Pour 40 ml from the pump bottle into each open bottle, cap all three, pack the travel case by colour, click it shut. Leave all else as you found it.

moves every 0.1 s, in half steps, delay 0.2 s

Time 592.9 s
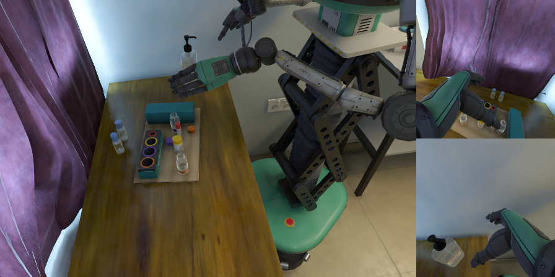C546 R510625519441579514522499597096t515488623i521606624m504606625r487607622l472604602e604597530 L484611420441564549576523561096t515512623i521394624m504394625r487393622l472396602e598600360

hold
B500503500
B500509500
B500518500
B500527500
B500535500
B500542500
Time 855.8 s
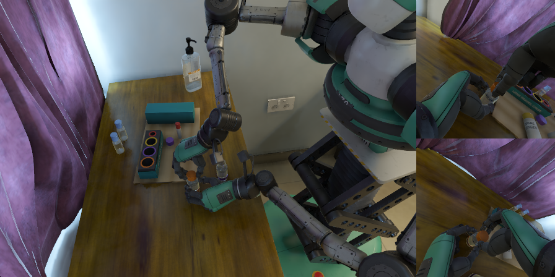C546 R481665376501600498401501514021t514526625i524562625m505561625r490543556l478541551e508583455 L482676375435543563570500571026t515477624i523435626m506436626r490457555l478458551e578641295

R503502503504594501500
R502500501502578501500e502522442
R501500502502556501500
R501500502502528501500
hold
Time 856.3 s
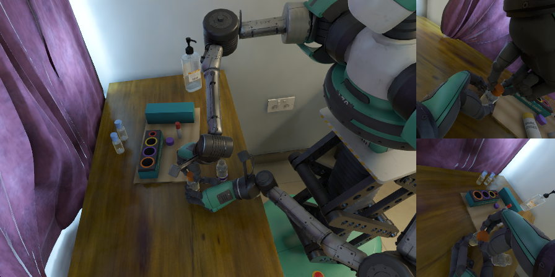C546 R482665377500600499446501584021t514526624i524562625m506562625r490543556l478541551e506589435 L482676375435543563570500571026t515477624i523436626m506436626r490457555l478458551e578641295

R499500502502500501500
hold
hold
Rt503517495
hold
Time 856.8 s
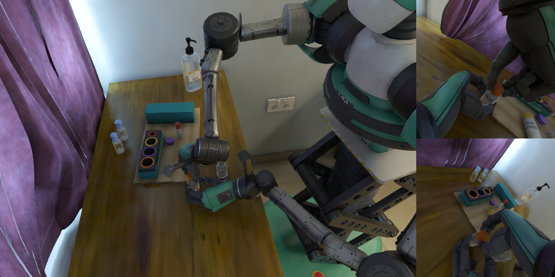C546 R482665377500600500449500586021t514526624i524562625m506562625r490543556l478541551e507590434 L482676375435543563570500571026t515477624i523436626m506436626r490457555l478458551e578641295

hold
hold
hold
hold
hold
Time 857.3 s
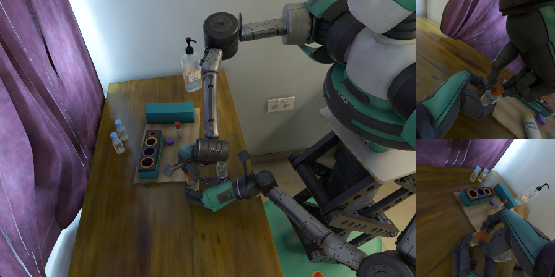C546 R482665377500600500449500586021t515526624i524562625m506562625r490543556l478541551e507590434 L482676375435543563570500571026t515477624i523436626m506436626r490457555l478458551e578641295

Lt503471491m499515493
hold
hold
hold
hold
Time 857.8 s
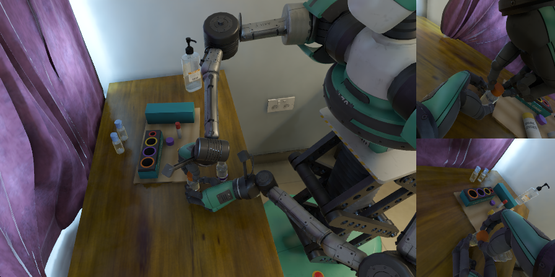C546 R482665377500600500449500586021t515526624i524562625m506562625r490543556l478541551e507590434 L482676375435543563570500571026t515478624i523436626m506436625r490457555l478458551e578641295

hold
hold
hold
hold
Rt503518495i498492498
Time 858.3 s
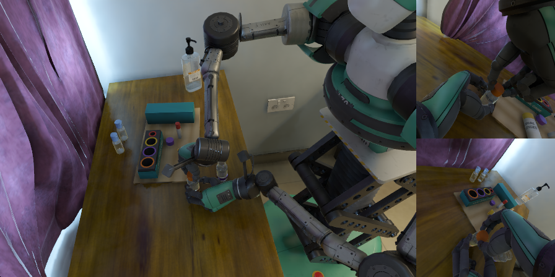C546 R482665377500600500449500586021t515526624i524562625m506562625r490543556l478541551e507590434 L482676375435543563570500571026t515478624i523436626m506436625r490457555l478458551e578641295

hold
hold
hold
hold
hold
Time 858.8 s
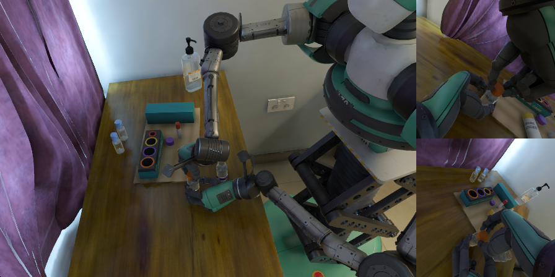C546 R482665377500600500449500586021t516526624i524562625m506562625r490543556l478541551e507590434 L482676375435543563570500571026t515478624i523436626m506436625r490457555l478458551e578641295

hold
hold
hold
hold
hold
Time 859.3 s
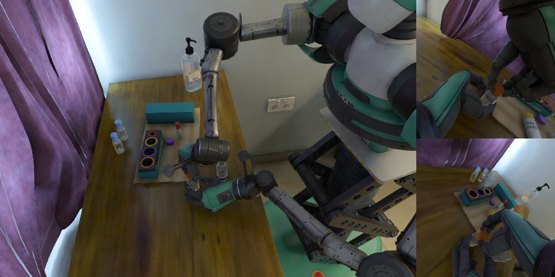C546 R482665377500600500449500586021t516526624i524562625m506562625r490543556l478541551e507590434 L482676375435543563570500571026t515478624i523436626m506436625r490457555l478458551e578641295

Li498516494m499513495
hold
hold
hold
hold
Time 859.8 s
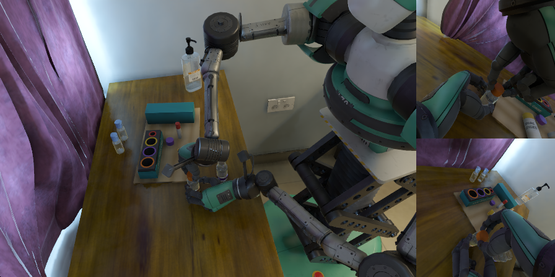C546 R482665377500600500449500586021t516526624i524562625m506562625r490543556l478541551e507590434 L482676375435543563570500571026t515478624i523436626m505436625r490457555l478458551e578641295

hold
hold
hold
hold
hold
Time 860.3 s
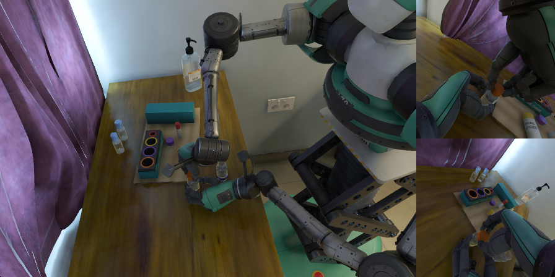C546 R482665377500600500449500586021t516526624i524562625m506562625r490543556l478541551e507590434 L482676375435543563570500571026t515478624i523436626m505436625r490457555l478458551e578641295

hold
hold
hold
hold
hold
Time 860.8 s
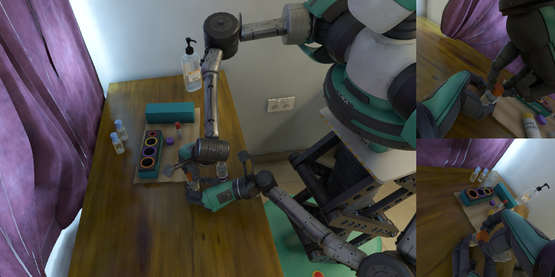C546 R482665377500600500449500586021t516526624i524562625m506562625r490543556l478541551e507590434 L482676375435543563570500571026t515478624i523436626m505436625r490457555l478458551e578641295

hold
hold
hold
hold
hold
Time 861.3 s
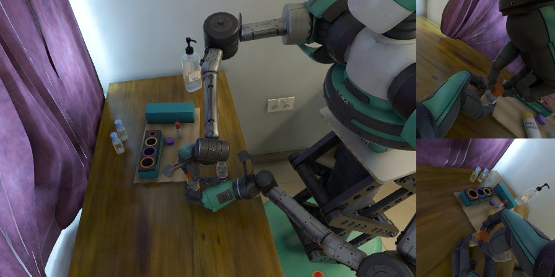C546 R482665377500600500449500586021t516526624i524562625m506562625r490543556l478541551e507590434 L482676375435543563570500571026t515478624i523436626m505436625r490457555l478458551e578641295

hold
hold
hold
hold
hold
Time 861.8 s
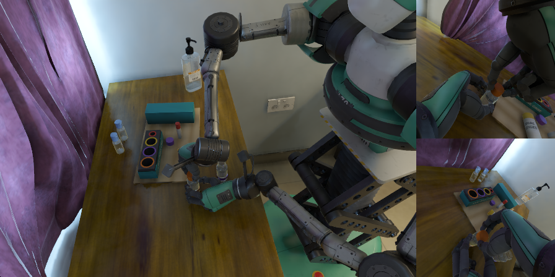C546 R482665377500600500449500586021t516526624i524562625m506562625r490543556l478541551e507590434 L482676375435543563570500571026t515478624i523436626m505436625r490457555l478458551e578641295

hold
hold
hold
hold
hold
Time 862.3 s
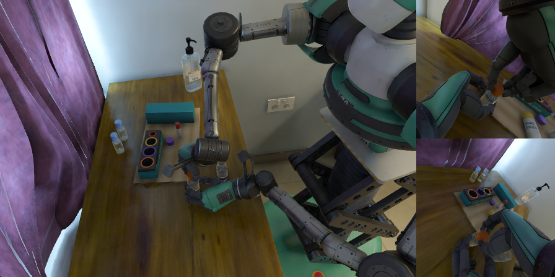C546 R482665377500600500449500586021t516526624i524562625m506562625r490543556l478541551e507590434 L482676375435543563570500571026t515478624i523436626m505436625r490457555l478458551e578641295

hold
hold
hold
Rt501511498i499495499m500496499
Rt500502500i500499500m500499500
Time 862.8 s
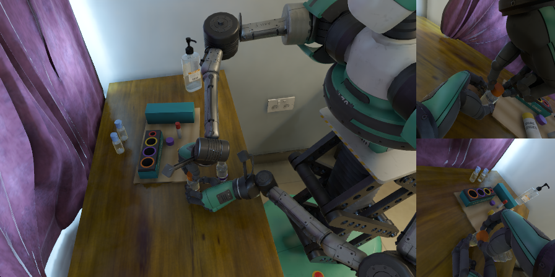C546 R482665377500600500449500586021t516526624i524562625m506562625r490543556l478541551e507590434 L482676375435543563570500571026t515478624i523436626m505436625r490457555l478458551e578641295

Rt500499500i500501500m500501500
Rt500499500i500502500m500502500
R500502500t500499500i500503500m500503500
Rt500499500i500503500m500503500
Rt500494499i500509500m500509500r500499502l500499501
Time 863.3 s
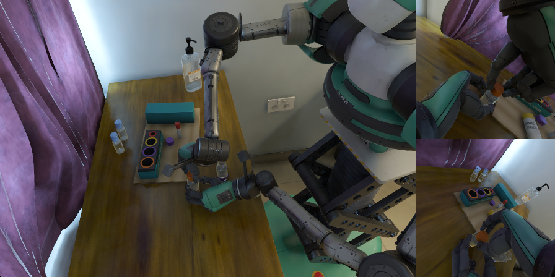C546 R482665377500600500449500586026t515523625i524564625m507564625r490543556l478541551e507590434 L482676375435543563570500571026t515478624i523436626m505436625r490457555l478458551e578641295

Rt500491499i500510500m500510500r500497504l500499503
Rt500493500r500499503l501498506
Rt500499500r500499506
Rt500502500
Rt500503500r500499505l500500502
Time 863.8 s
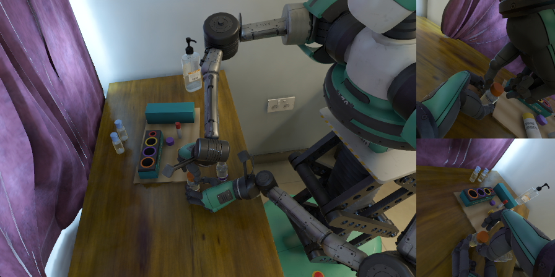C546 R482665377500600500449500586045t515515624i524574625m507575625r490541560l478539555e507590434 L482676375435543563570500571026t515478624i523436626m505436625r490457555l478458551e578641295

Rr500500502l500500502
Rr500500502
R501498498500490500500l500500502
R497494495500466500500
R497492495500440500500
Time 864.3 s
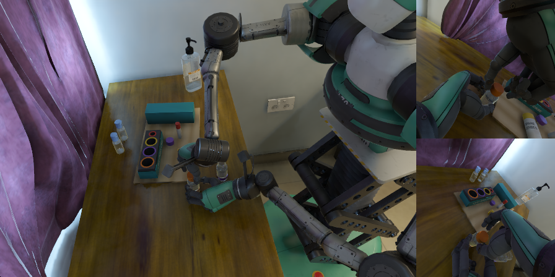C546 R482665377500600500447500585042t515518624i524575625m507575625r490540566l478539559e507590434 L482676375435543563570500571026t515478624i523436626m505436625r490457555l478458551e578641295

R499494498500418500500l501500500e499466549
R498498499501402498500
R500500500501398498500e506468574
R502502501501398498500
R500500500501396498500e517478581
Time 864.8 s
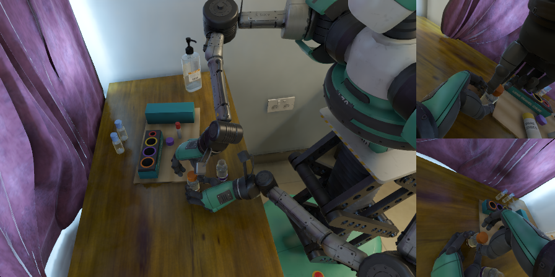C546 R481664376500600500405500532042t515518624i524575625m507575625r490540566l479539560e506584444 L482676375435543563570500571026t515478624i523436626m505436625r490457555l478458551e578641295

R500500500501396498500
R500500500500396500500e522482569
R500500500498404499500
R500498500499426498500
R498500499499444498500e506462500
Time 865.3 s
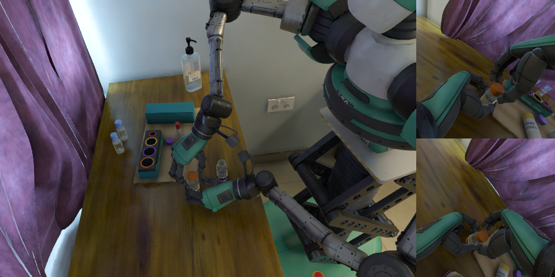C546 R482664376499600501420500439042t515518624i524575625m507575625r490540566l479539559e511578465 L482676375435543563570500571026t515478624i523436626m505436625r490457555l478458551e578641295

R498500499501450498500
R498498501500452500500
R498496501500456500500e502490494
R498498499500460500500
R502502499501460498500e497568532
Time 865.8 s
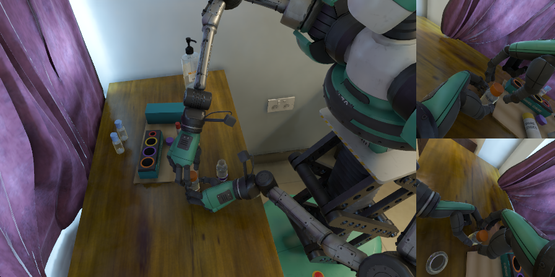C546 R482664375499600500465500406042t515518624i524575625m507575625r490540566l479539559e513568464 L482675375435543563570500571026t515478624i523436626m505436625r490457555l478458551e578641295

R504504501501460498500
R502500501501456498500e500572521
R502498499500438500500e498586506
R502500501500418500500
R499500502499404498500 Lt502471491i498517494
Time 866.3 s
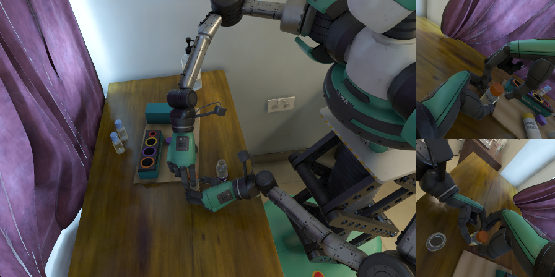C546 R482664375500600501501501400042t515518624i524575625m507575625r490540566l479539559e512583469 L482676375435543563570500571026t515478624i523436626m505436625r490457555l478458551e578641295

R501498498499398498500
R502500499500396500500
R501498498502396501500e483506398
R500498500502408501500
R500496500502424501500
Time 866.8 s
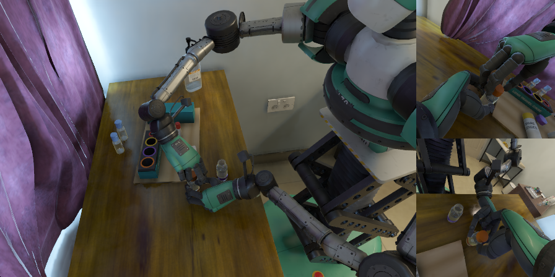C546 R482664376500600499579499439042t515518624i524575625m507575625r490540566l479539559e508597455 L482676375435543563570500571026t515478624i524436626m505436625r490457555l478458551e578641295

R500498500502452501500
hold
hold
hold
hold
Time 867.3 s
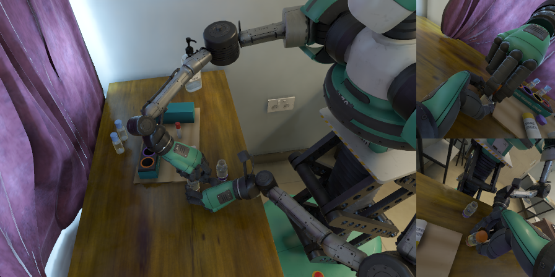C546 R482664376500600499598500482042t515518624i524575625m507575625r490540566l479539559e507597439 L482676375435543563570500571026t515478624i524436626m505436625r490457555l478458551e578641295

hold
hold
hold
hold
hold
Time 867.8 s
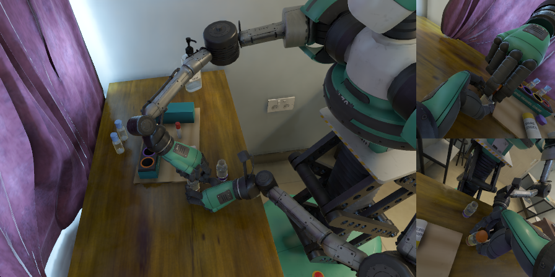C546 R482664376500600500598500482042t515518624i524575625m507575625r490540566l479539559e507597439 L482676375435543563570500571026t515478624i524436626m505436625r490457555l478458551e578641295

hold
hold
Rt500505500i499495500m500495500
hold
Rt500505500i500495500m500495500
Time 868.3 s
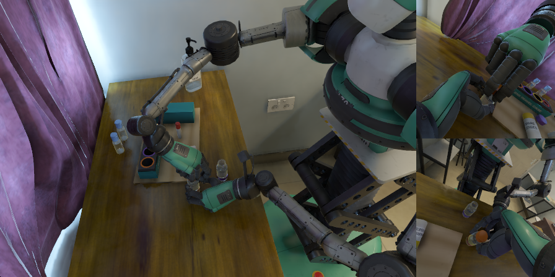C546 R482664376500600500598500481040t515519624i524574625m507574625r490540566l479539559e507597439 L482676375435543563570500571026t515478624i524436626m505436625r490457555l478458551e578641295

Rt500504500i500495500m500495500
Rt500504500i500495500m500495500
Rt500504500i500495500m500495500
Rt500504500i500494500m500495500
Rt500499500i500494500m500495500
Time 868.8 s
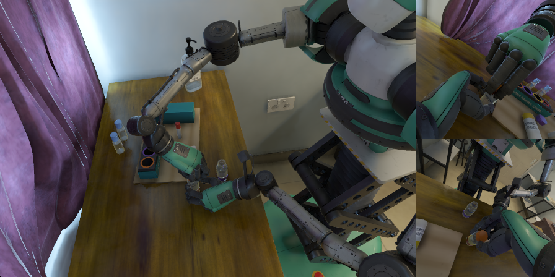C546 R482664376500600500598500481026t515525625i524566626m507566625r490540566l479539559e507597439 L482676375435543563570500571026t515478624i524436626m505436625r490457555l478458551e578641295

Rt500501500i500498500m500499500
Rt501511497i499496498m500497498r500500499l500500499
Rt502522494i498492497m499493497r500500497l500500497
Rt503528491i498488496m499489495
Ri498487495r500500497
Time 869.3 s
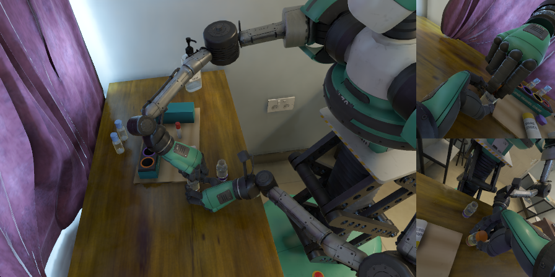C546 R482664376500600500598500481023t515526624i524564626m507563625r490540566l479539559e507597439 L482676375435543563570500571026t515478624i524436626m505436625r490457555l478458551e578641295

Ri498486495m500489495r500500497l501501498
Rl501501498 Li497518493m501513494
Rr500500497l501501498
Rl500500498
Rr500501497l500500498 Li497517493m499512495
